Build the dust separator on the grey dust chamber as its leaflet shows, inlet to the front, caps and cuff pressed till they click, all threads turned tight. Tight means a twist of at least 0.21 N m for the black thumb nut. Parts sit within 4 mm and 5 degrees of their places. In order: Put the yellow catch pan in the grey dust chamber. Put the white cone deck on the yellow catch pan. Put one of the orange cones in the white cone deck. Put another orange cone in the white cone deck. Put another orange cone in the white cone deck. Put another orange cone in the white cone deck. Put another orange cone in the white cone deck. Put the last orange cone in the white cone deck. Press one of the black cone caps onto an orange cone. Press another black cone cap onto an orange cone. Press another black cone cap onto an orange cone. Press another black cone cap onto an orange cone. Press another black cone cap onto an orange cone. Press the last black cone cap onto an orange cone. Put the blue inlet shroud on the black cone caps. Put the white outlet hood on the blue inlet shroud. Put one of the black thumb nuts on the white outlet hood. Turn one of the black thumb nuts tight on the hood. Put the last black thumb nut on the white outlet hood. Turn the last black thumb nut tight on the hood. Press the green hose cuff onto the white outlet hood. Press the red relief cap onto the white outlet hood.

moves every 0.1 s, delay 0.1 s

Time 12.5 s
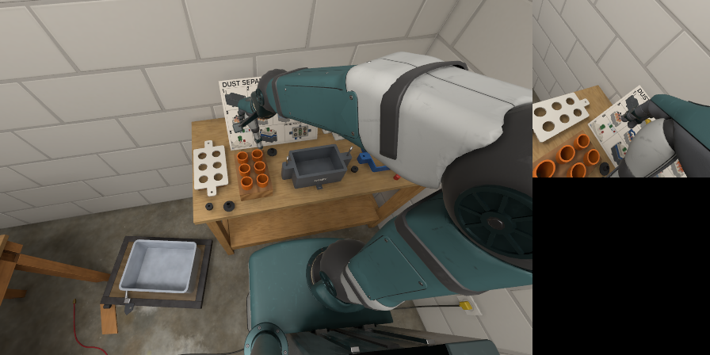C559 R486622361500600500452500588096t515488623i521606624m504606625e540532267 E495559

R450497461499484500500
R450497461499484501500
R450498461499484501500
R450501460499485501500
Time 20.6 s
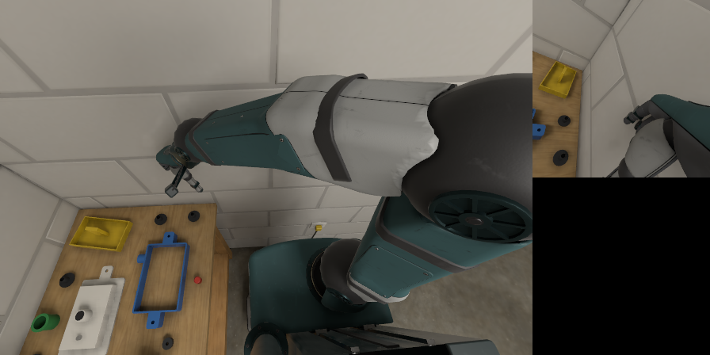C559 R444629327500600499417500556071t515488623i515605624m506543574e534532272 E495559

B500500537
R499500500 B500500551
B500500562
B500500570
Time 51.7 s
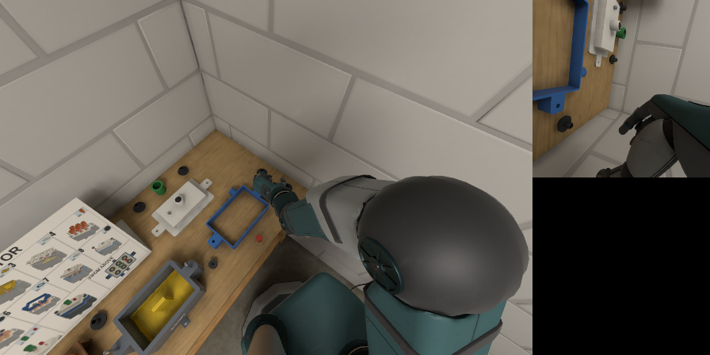C560 R504662342529559575406501535037t515511624i515582625m506543574e531546263 E554561

B501500509
B501500517
B500500524
B500500531
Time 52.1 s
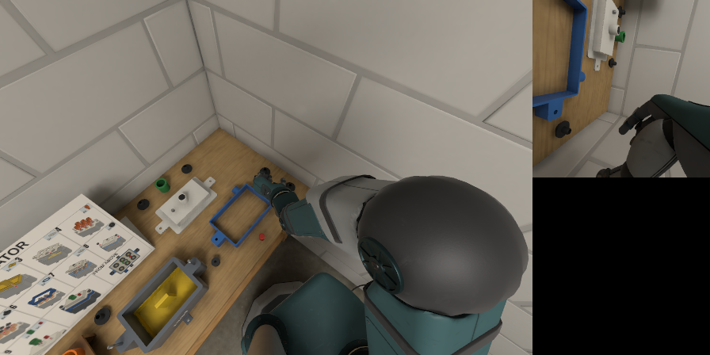C560 R504662341528559575406501535037t515511624i515582625m506543574e530546262 E554561

R500500500 B500500537
B500500544
R499500500500500500500 B500500550
R499500500 B500500556
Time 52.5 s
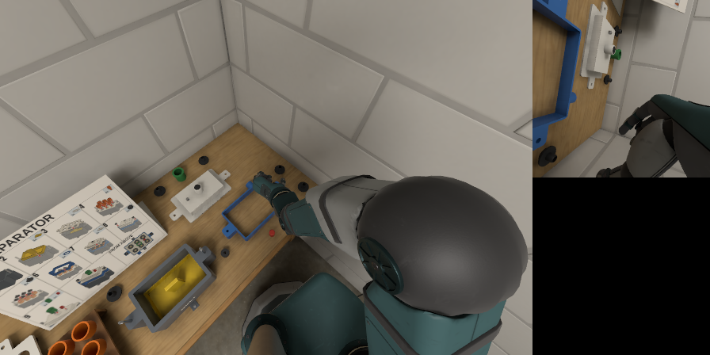C560 R504662341528559575406501535037t515511624i515582625m506543574e530546262 E554561

B500500561
B500500566
R499499499 B500500571
B500500575
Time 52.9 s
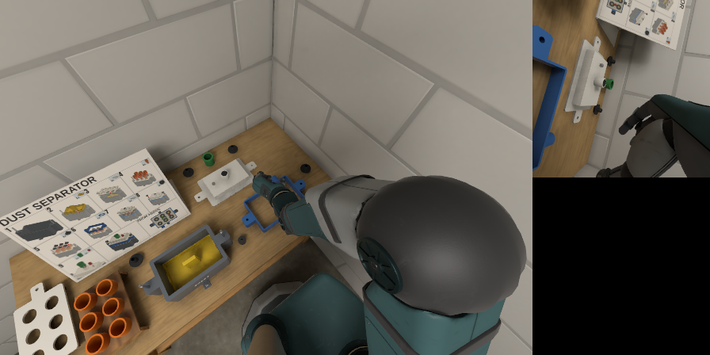C560 R504662341528559575406501535037t515511624i515582625m506543574e530546262 E554561

B500500578
B500500581
B500500584
B500500586
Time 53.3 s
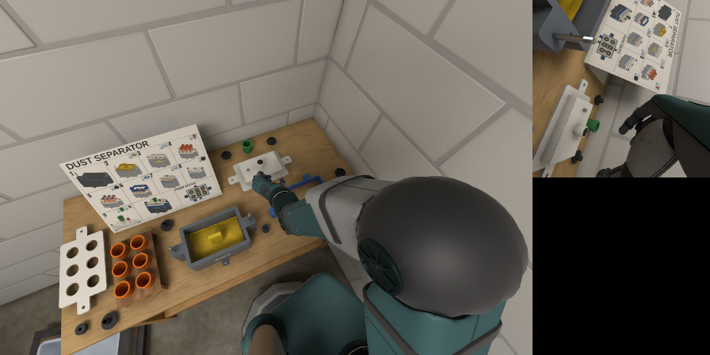C560 R503662341528559575406501534037t515511624i515582625m506543574e530546262 E554561

B500500588
B500500589
B500500589
B500500588
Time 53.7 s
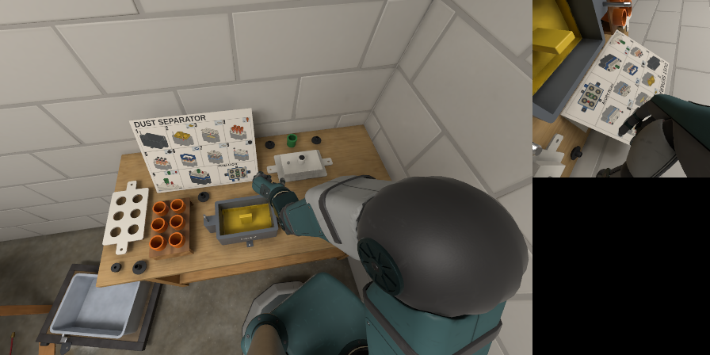C560 R503662341528559575406501535037t515511624i515582625m506543574e530546262 E554561

B500500588
B500500586
B500500584
B500500581
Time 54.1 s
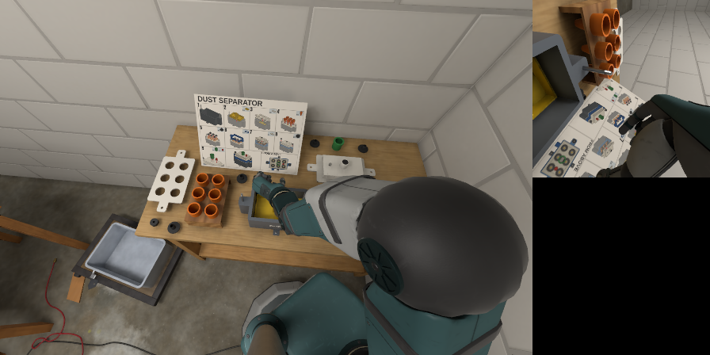C560 R504662341528559575406501535037t515511624i515582625m506543574e530546262 E554561

B500500578
B500500575
B500500571
B500500566
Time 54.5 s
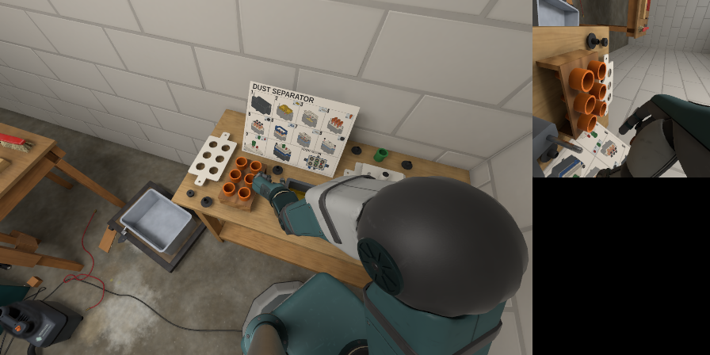C560 R504662341528559575406501535037t515511624i515582625m506543574e530546262 E554561

B500500561
B500500556
R500500500 B500500550
B500500543
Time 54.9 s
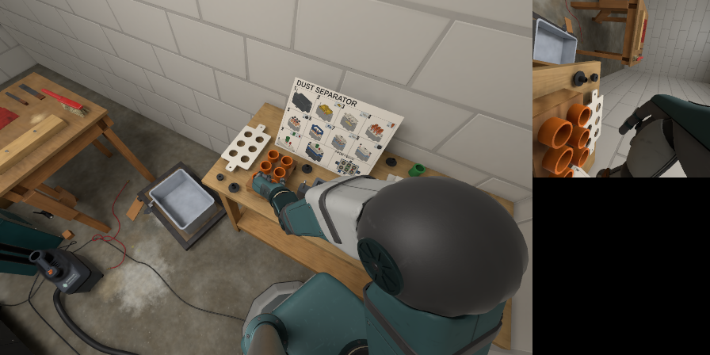C560 R504662341528559575406501535037t515511624i515582625m506543574e530546262 E554561

R501500500 B500500537
B500500531
B500500524
B500500517
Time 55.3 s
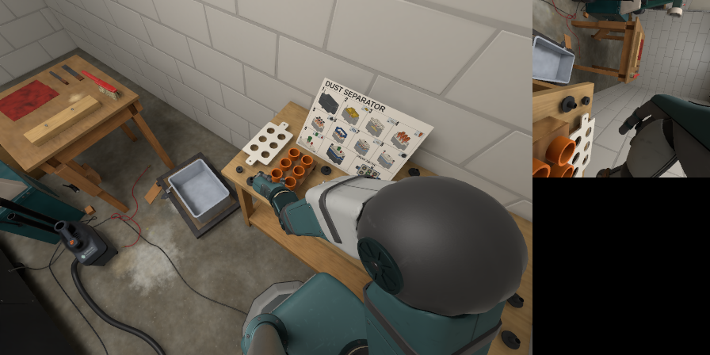C560 R504662341528559575406501535037t515511624i515582625m506543574e530546262 E554561

R501500500 B500500509
hold
hold
E499500
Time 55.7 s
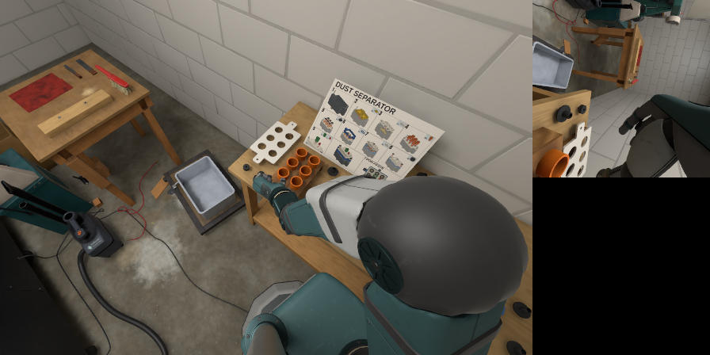C560 R504662341528559575406501535037t515511624i515582625m506543574e530546262 E554561

E486499
E460498
E425496
E393494
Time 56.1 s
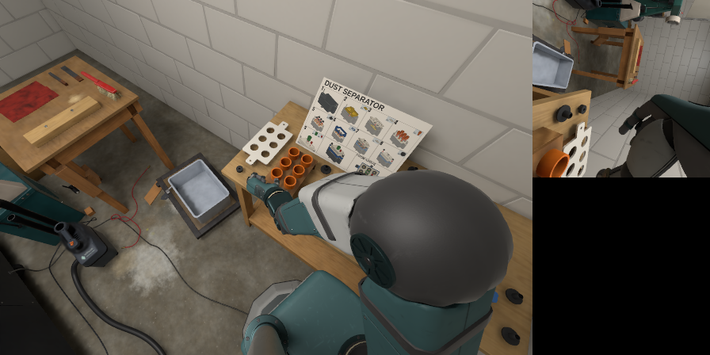C560 R495662341522559577404501527037t515511624i515582625m506543574e528546265 E549560

E371493
E365493
E376493
E403495
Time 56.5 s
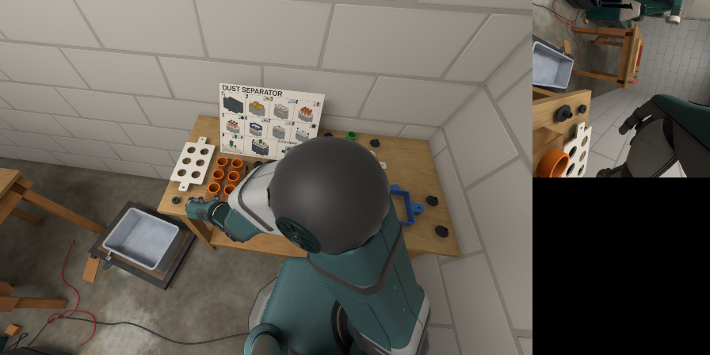C558 R443663325481559578403501476037t515511624i515582625m506543574e509547275 E520559

E440497
hold
hold
hold
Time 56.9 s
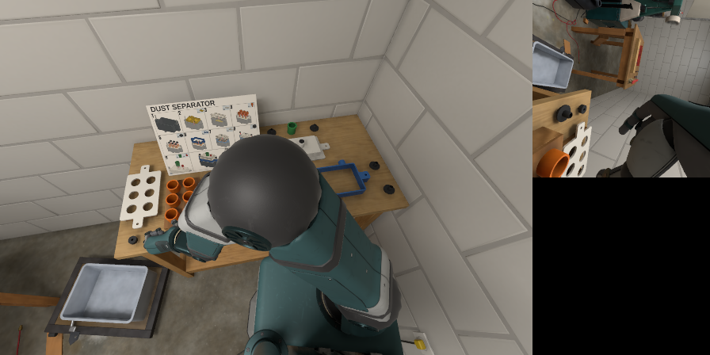C558 R421663307461559570413501451037t515511624i515582625m506543574e499547276 E504558

hold
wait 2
R495491503t500494500i500506500
R489485509500501500500t500482500i500517500
R477488519497504498500t500478499i500522498
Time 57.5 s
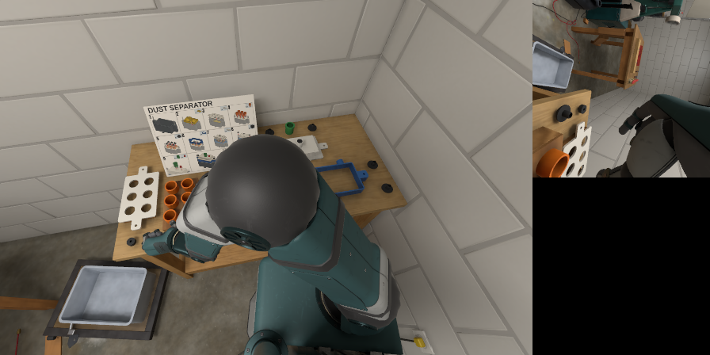C558 R420662307460559570413501450038t515510624i515583625m506543574e499547276 E504558

R467497528494506497500t500482498
R459507534492508496500
R457514536491509496500
R456517536491509497500
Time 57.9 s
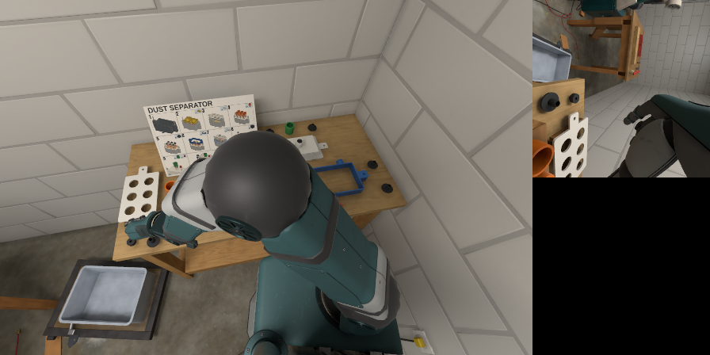C558 R408660317468565569410501457070t515488623i515605624m506543574e496549279 E504558

R457519535492508497500
R457521535493507498500
R458522535494507499500
R458523535494507499500
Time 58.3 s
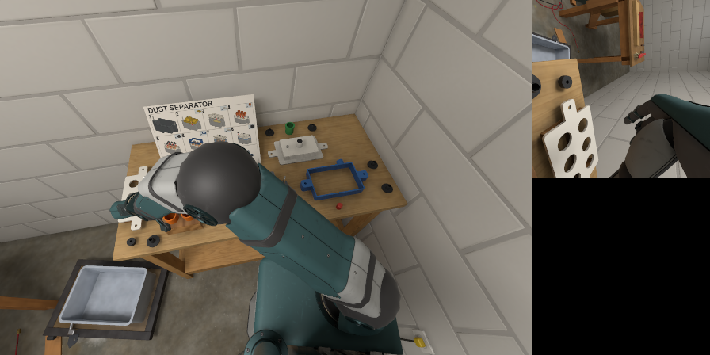C558 R390668332479575563405501468072t515487623i515605623m506543574e484563287 E504558

R458525534494507499500
R459528533494506499500
R462531531495506500500
R469535525497504500500
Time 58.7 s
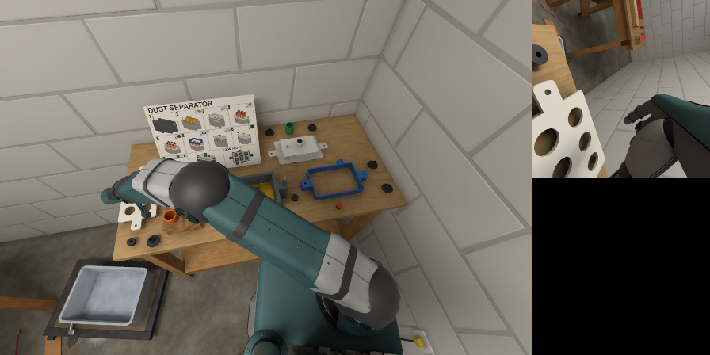C558 R373679347487581558403501477072t515487623i515605623m506543574e473584295 E504558

R477536518499502501500
R487531509
R495524502
R499513499
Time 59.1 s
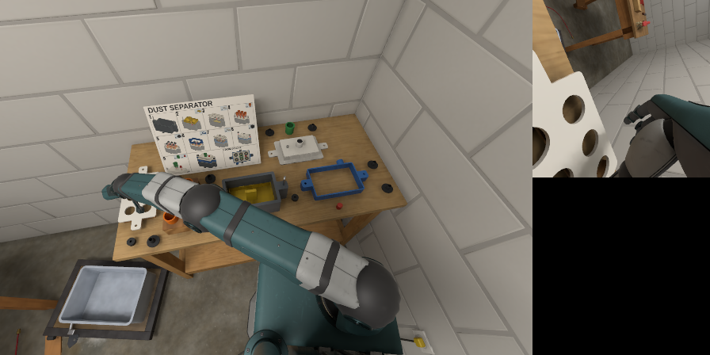C558 R364693355490583555402501482072t515487623i515605623m506543574e468609299 E504558

hold
R500501499500500500500
hold
hold
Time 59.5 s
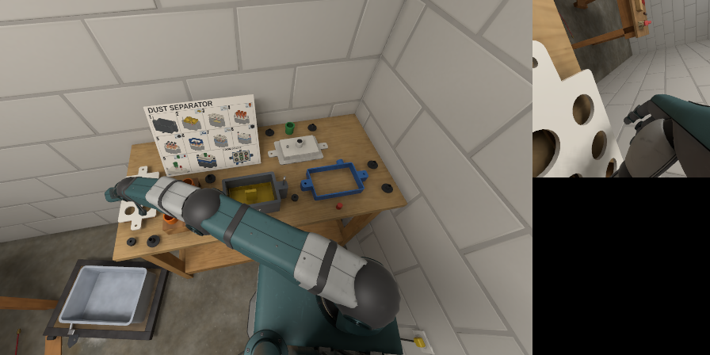C558 R363696355490583556402500481072t515487623i515605623m506543574e468612299 E504558

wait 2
R501507500t500503501i500498501
R501514500
R500517500
R500514500
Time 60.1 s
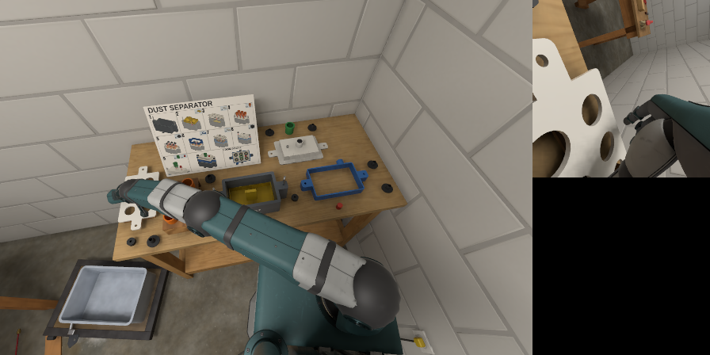C558 R363700355490583556402500481069t515490623i515604624m506543574e468615299 E504558

hold
hold
R500500500
Rt500508501i500492501
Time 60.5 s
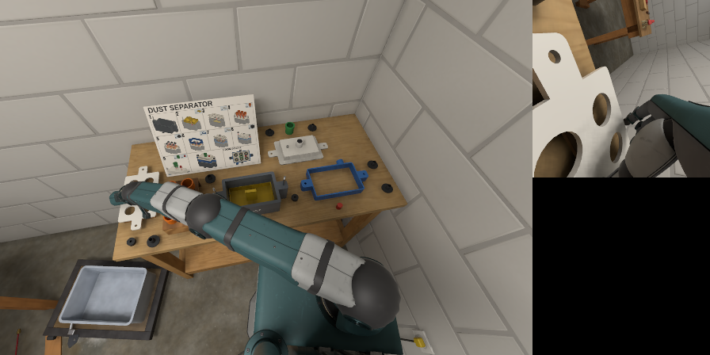C558 R363703355490582556402500481068t515490624i515603624m506543574e468618299 E504558

hold
hold
Rt500504500i500495500
Rt500504500i500496500
Ri500496500
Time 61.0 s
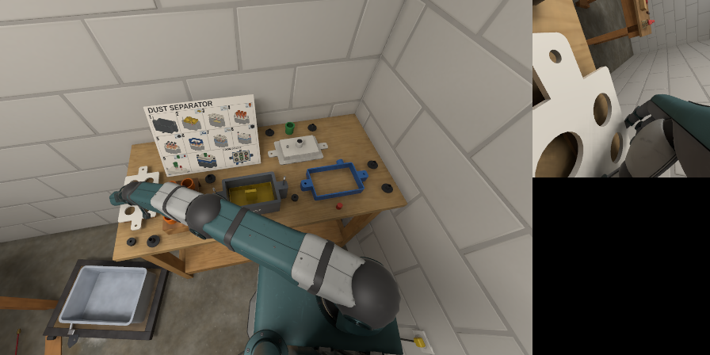C558 R363703355490583556402500481054t515499624i515593625m506543574e468619299 E504558

Rt500502500i500498500
Rt500507501i500493501m500500498
Rt501512501i501488501m500500497
Rt501514501i501487501m500500497
R500498500i501486501m500500497
R500493500t500514501m500500497
R500487500m500500497
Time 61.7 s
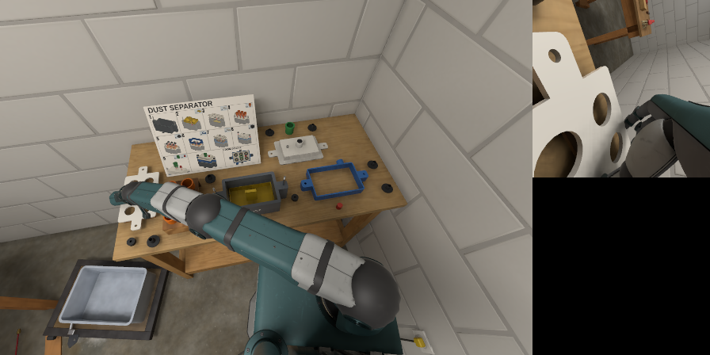C558 R363703355490583555402500481052t516500625i515592626m507543570e468619299 E504558

R501489500m500500497
R501495500
R501499500m500500497
hold
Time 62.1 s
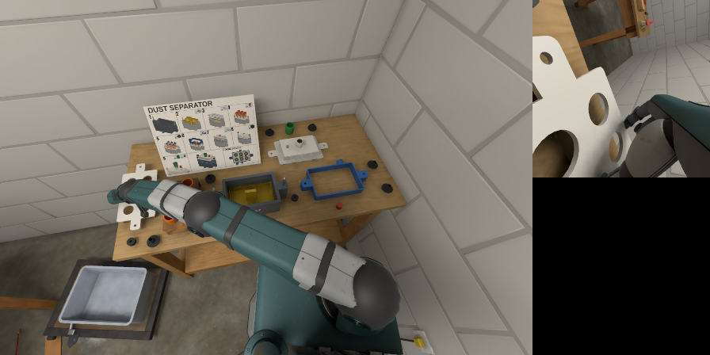C558 R363700355489582556402500481052t516501625i515592626m507543567e468615299 E504558

hold
Rm500501498
hold
R502494499
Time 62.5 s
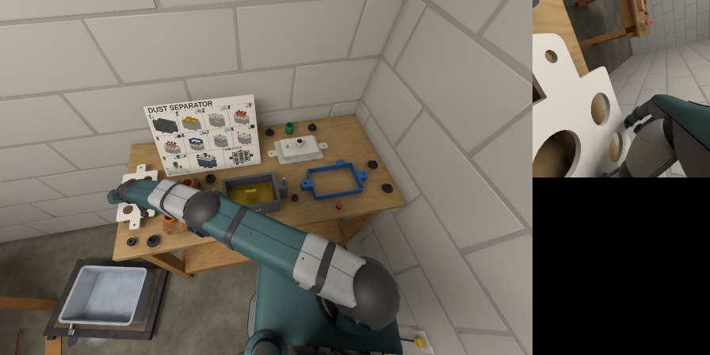C558 R363700355489583556402500481052t516501625i515592626m507544564e468615299 E504558

R504485498
R509475495
R518469491
R527466487
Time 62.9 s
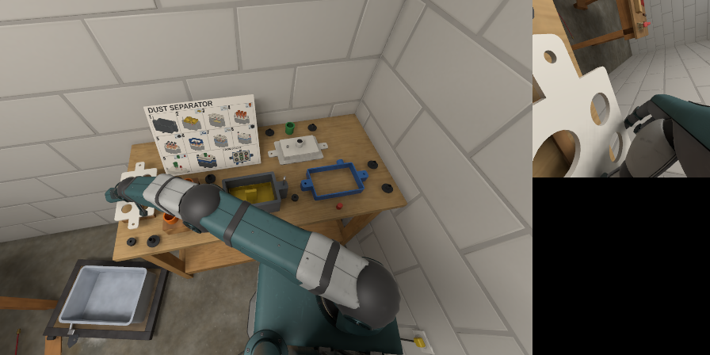C558 R366693353489582556402500481052t516501625i515592626m507544564e469607299 E504558

R534466483
R538468481
R540470481500500499500
R541471481
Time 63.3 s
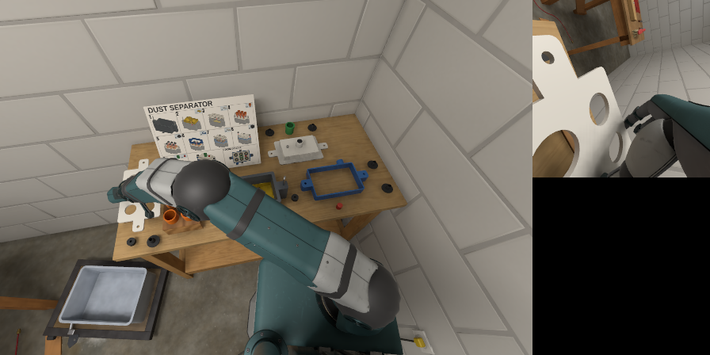C558 R380679346489582556402499481052t516501625i515592626m507544564e475582296 E504558

R541472480
R542472480t498513500m500501499
R542473480
R543474480
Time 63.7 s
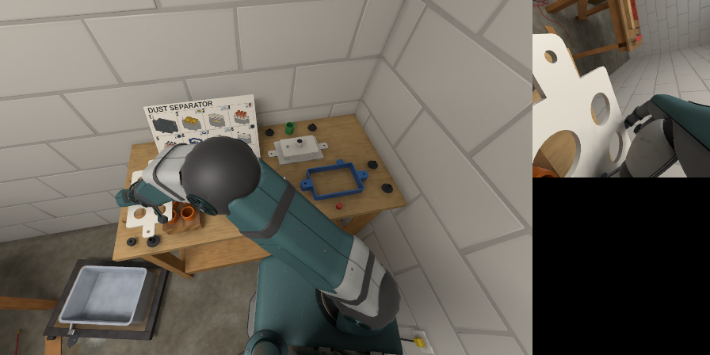C558 R397668337488582556402499481053t515501625i515592626m507545563e485563290 E504558

R543476480500500499500
R541482480
R538489482
R529499487
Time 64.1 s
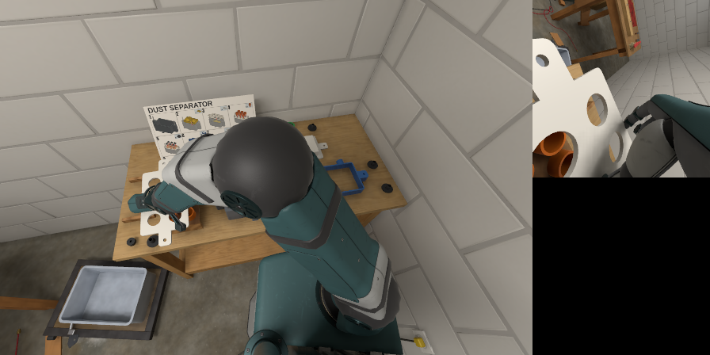C558 R413659328488582556402499480053t515500624i515592626m507545563e498549284 E504558

R517508493
R507510497
R503506500
R501501500500500499500
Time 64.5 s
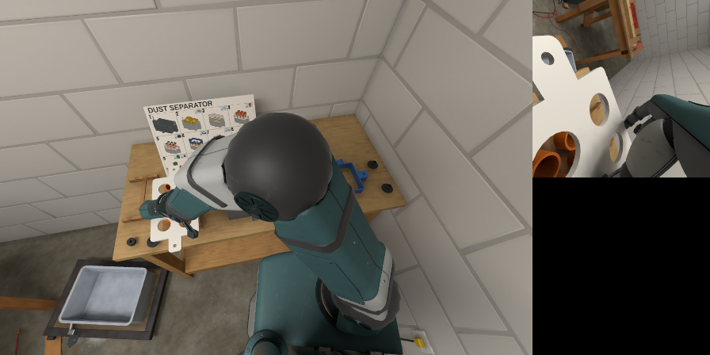C558 R420662325488582556402500480053t515500624i515592626m507545563e502546282 E504558

hold
hold
R501499501 B500500499
R501499501 B500500494
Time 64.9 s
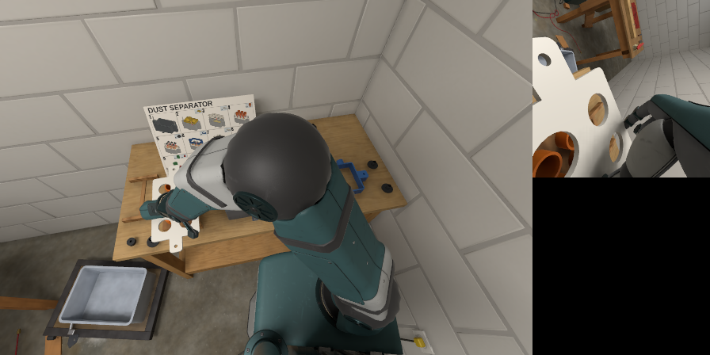C558 R420662325489582555402500480053t515500624i515592626m507545563e502546282 E504558

Rt500514501 B500500485
B500500476
R501500501 B500500468
B500500460
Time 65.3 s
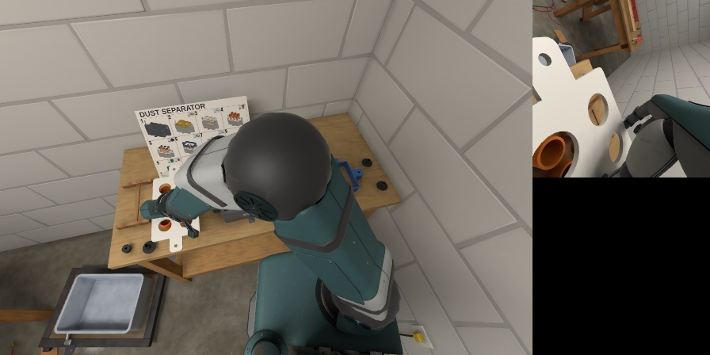C558 R420662325489582556402500480053t515501625i515592626m507545563e502546281 E504558

R501499501 B500500453
B500500446
B500500440
B500500434
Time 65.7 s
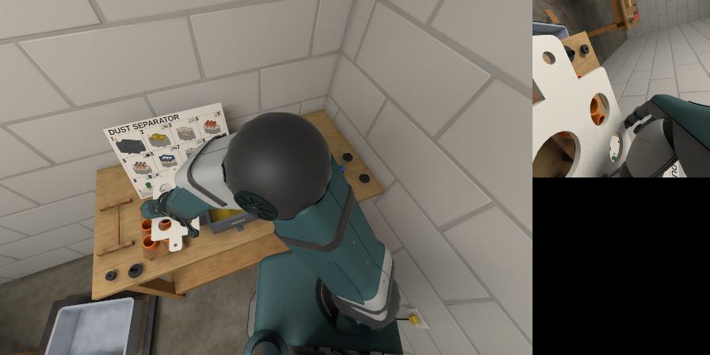C558 R420662326489582556402500480053t515501625i515592626m507545563e501546281 E504558

R501499501 B500500429
B500500424
B500500420
B500500418
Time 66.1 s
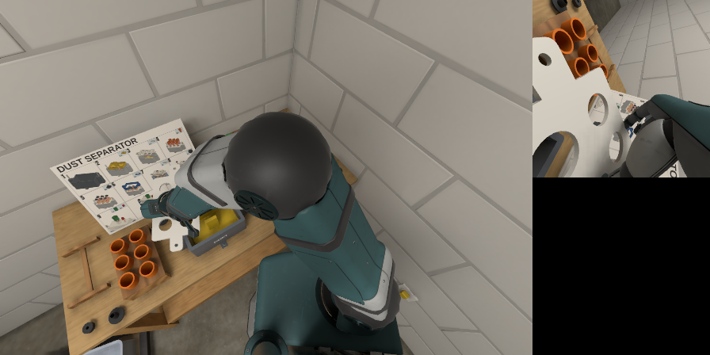C558 R420662326489582556402500480053t515501625i515592626m507545563e501546281 E504558

B500500416
B500500414
B500500413
B500500413
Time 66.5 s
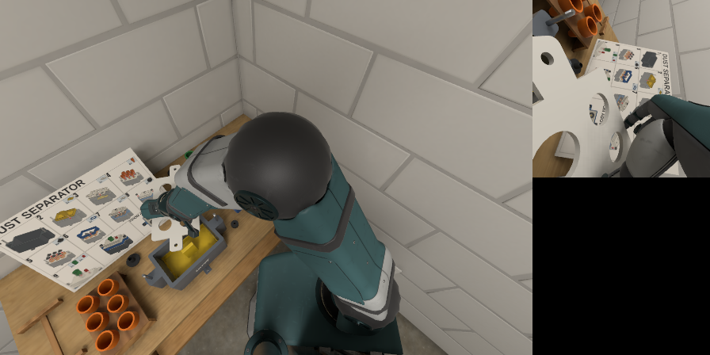C558 R420662326489582556402500480053t515501625i515592626m507545563e501546281 E504558

B500500414
R501500500500501500500 B500500415
B500500418
B500500422
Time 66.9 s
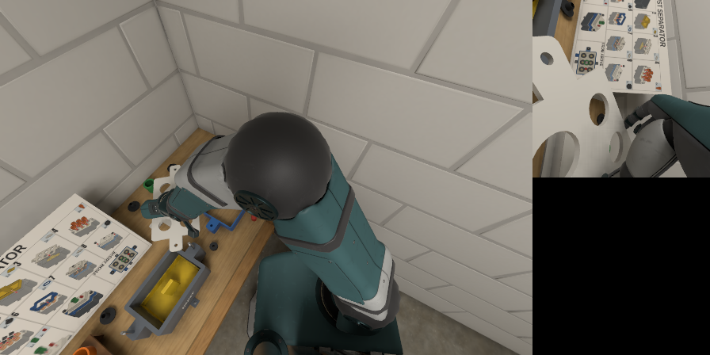C558 R420662326489583555402500481053t515501625i515592626m507545563e501546281 E504558

Rt501513500 B500500426
B500500430
B500500436
B500500442
